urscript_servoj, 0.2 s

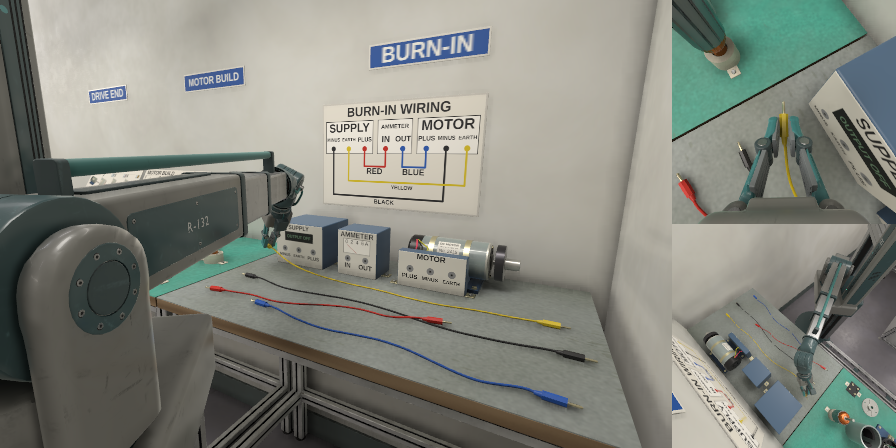R joints -71 91 115 115 26 -65 -47, 218 777 84, -23 54 -81, 92 39 -1, 11. Torso joints 545. Base. Camera 238 -257 337, 17 97 -19, 99 -17 0
servoj([-1.2460, 1.5896, 0.115, 0.115, 0.4461, -1.1333, -0.8150])
rq_move(226)
set_torso([0.545])
set_base([0.000, 0.000, 0.0000])

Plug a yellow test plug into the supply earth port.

servoj([-1.2710, 1.6018, 0.102, 0.103, 0.3155, -1.0473, -0.5585])
rq_move(255)
set_base([0.000, 0.000, -0.0001])
